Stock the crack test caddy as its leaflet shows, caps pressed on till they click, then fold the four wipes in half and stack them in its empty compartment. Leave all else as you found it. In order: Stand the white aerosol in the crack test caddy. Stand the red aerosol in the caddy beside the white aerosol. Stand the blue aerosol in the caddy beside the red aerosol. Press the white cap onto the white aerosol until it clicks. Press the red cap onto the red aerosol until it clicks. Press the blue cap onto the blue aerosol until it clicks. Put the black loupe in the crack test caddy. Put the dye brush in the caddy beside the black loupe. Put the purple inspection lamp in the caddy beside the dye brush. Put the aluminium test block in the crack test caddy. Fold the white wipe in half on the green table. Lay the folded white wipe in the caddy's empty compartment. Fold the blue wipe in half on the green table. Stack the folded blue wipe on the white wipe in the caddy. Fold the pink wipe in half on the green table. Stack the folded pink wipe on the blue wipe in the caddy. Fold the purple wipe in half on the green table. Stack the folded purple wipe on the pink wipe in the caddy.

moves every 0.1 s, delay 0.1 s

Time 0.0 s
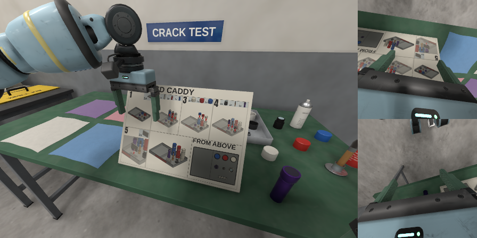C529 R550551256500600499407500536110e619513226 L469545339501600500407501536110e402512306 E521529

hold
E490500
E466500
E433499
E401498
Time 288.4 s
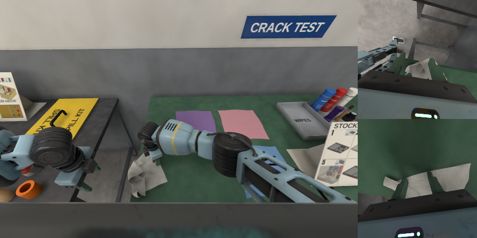C545 R469659334500600499546500411049e534582300 L422624298500600500499500600060e357553258 E500546

R501502501501500500490
R500503501500500500490
R500503501500500500490
R500502501501500500490
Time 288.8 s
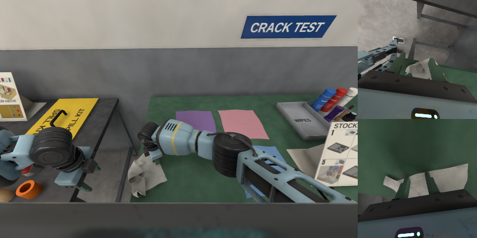C545 R469659334500600499547499412033e534582300 L422624298500600500499500600060e357553258 E500546

R501502501501500500490
R501503501501500500490
R501503502500500500490
R501503502500500500490
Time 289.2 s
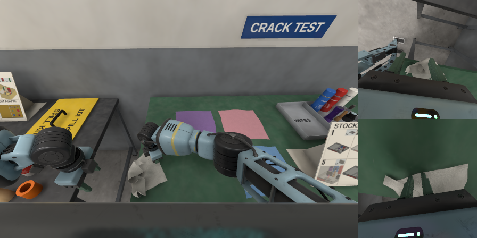C545 R469659334500600500547500412015e534582300 L422624298500600500499500600060e357553258 E500546

R500502501500501500494
R501502501501501500494
hold
R501503501500500500495
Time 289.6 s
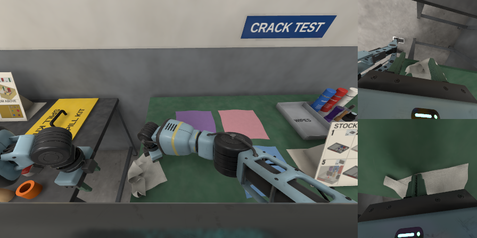C545 R469659334500600500546500411003e534582300 L422624297500600500499500600060e357553258 E500546

hold
hold
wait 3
R500496501
R500490502501500500500
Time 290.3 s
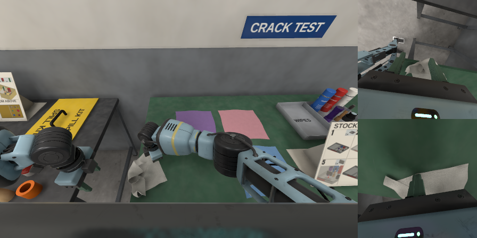C545 R469659334500600500546500411000e534582300 L422624298500600500499500600060e357553258 E500546

R497488506505500503500
R493490508509500507500
R491494510512500510500
R490497512514500511500
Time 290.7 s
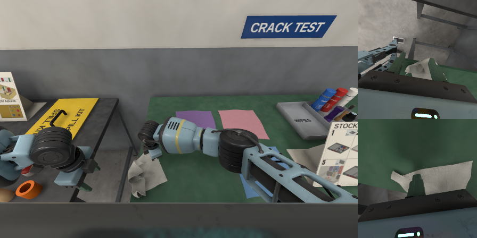C545 R467654336493599509546511412000e538580302 L422624297500600500499500600060e357553258 E500546

R489499513514500511500
R488498512514500511500e513502502
R489498512514500512500
R490498512514500511500
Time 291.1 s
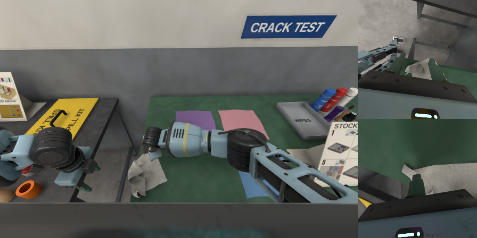C545 R462653342477593530542537417000e545581303 L422624297500600500499500600060e357553258 E500546

R492500509511500509500
R494502506508500506500
R497505503504500503500
R499508501
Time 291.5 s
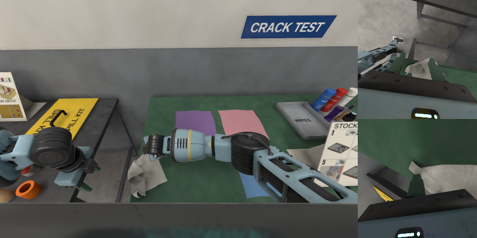C545 R459653345467585542537553423000e548584302 L422624297500600500499500600060e357553258 E500546

R500509500
R500509500
R498506502
R496504505
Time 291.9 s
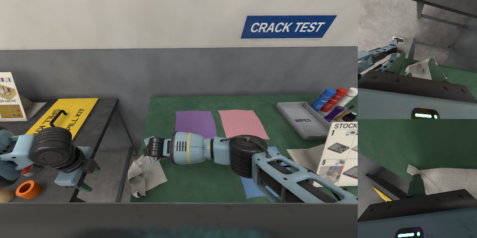C545 R459657345466584543537554424000e547586301 L422624297500600500499500600060e357553258 E500546

R494503507
R493502508
R493502509
R493502510
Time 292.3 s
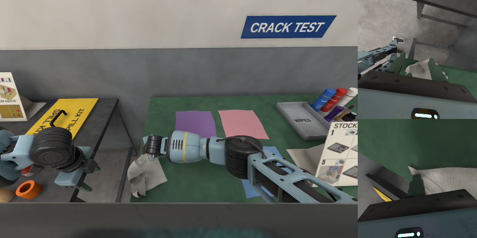C545 R456657349466584543537554424000e544586300 L422624297500600500499500600060e357553258 E500546

R493502510
R493502509
R493500508
R495496507
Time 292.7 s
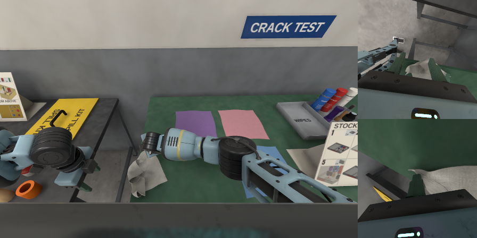C545 R453657352466584543537554424000e539585299 L422624297500600500499500600060e357553258 E500546

R498488504
R501482499500500500515e507488508
R506484493496500497500e508487509
R511490487491500493534
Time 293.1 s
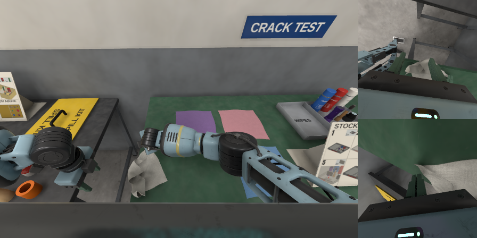C545 R453652353467584542537553424009e539583301 L422624298500600500499500600060e357553258 E500546

R515496483488500491500
R517497481486500489527
R517498479485500489500
R517498478485500489526
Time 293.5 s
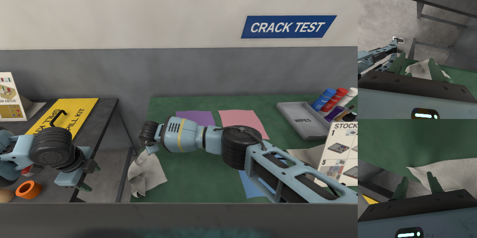C545 R460650345480594526543532416055e540579303 L422624297500600500499500600060e357553258 E500546

R518498478486500488500
R517497479486500489516
R513498483488500491500
R510499488492500494500
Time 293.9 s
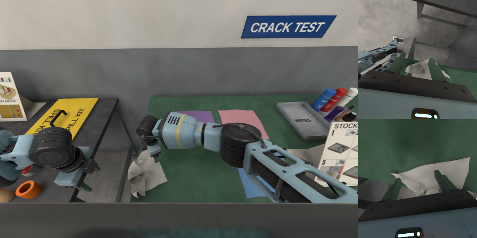C545 R467649336495600506546507412086e539576304 L422624297500600500499500600060e357553258 E500546

R505499494496500497500
hold
hold
hold
R500506499500499499500
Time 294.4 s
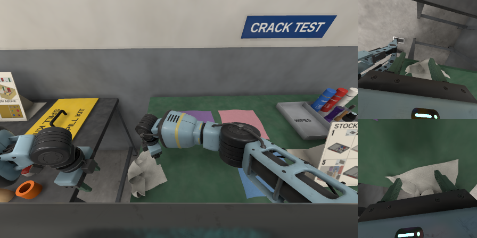C545 R469648334500600500546500411086e538576304 L422624297500600500499500600060e357553258 E500546

R499513499500498499500
R498519499500496500500
R499521500500496500500
R500517500500497500500
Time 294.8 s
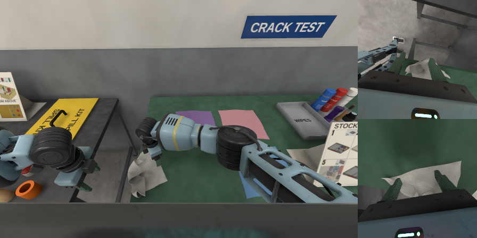C545 R468653334500600500549500413086e536578302 L422624297500600500499500600060e357553258 E500546

R499511500
R500507501
R500506500
hold
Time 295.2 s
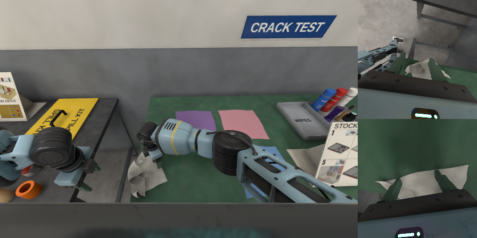C545 R468659334500600500552500414086e534580300 L422624297500600500499500600060e357553258 E500546

hold
R500502500500500500497
hold
R500502500501500501497
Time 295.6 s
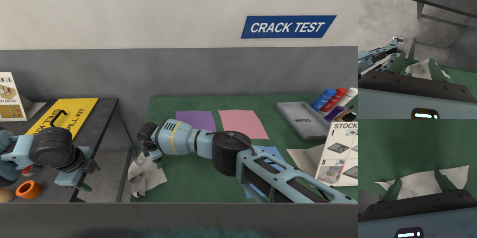C545 R468659334500600500552499414084e533580300 L422624297500600500499500600060e357553258 E500546

hold
R500502501500500500497
hold
R499502501501500500497
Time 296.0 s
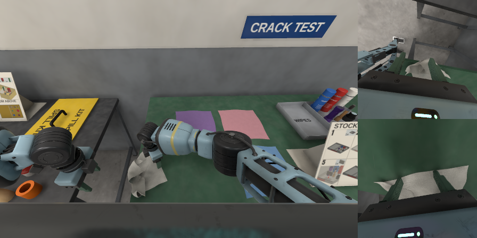C545 R468659334500600499552499414079e533581300 L422624297500600500499500600060e357553258 E500546

hold
R500502500500500500497
hold
R500502501501500501497
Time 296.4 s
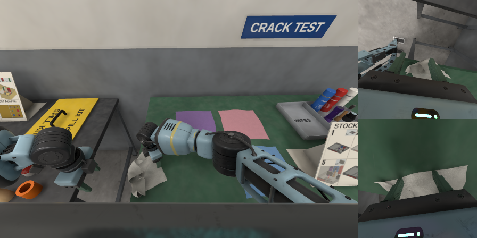C545 R468659334501600500552499415075e533580300 L422624297500600500499500600060e357553258 E500546

hold
R500502501500500500497
hold
R500502501501500500497
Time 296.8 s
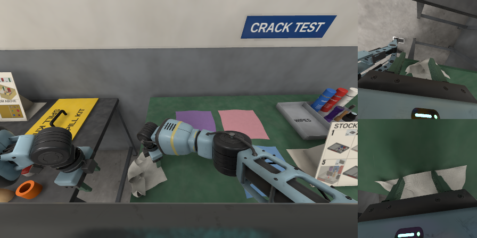C545 R468659334500600500552500415070e533581300 L422624297500600500499500600060e357553258 E500546

hold
R500502500500500500497
hold
R500502501500500500497
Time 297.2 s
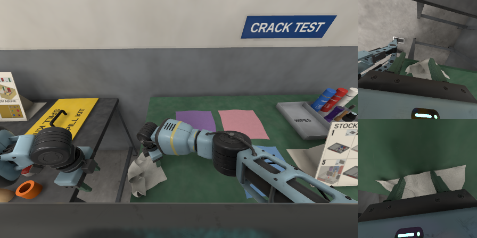C545 R468659334500600500552500415066e533580300 L422624297500600500499500600060e357553258 E500546

hold
R500502500501500500497
hold
R500502500500500501497
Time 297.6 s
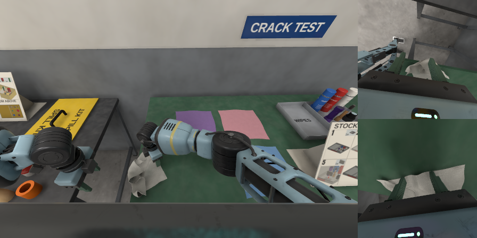C545 R468659334500600500552500415061e533580300 L422624297500600500499500600060e357553258 E500546

hold
R500502501500501500497
hold
R500502501501500500497
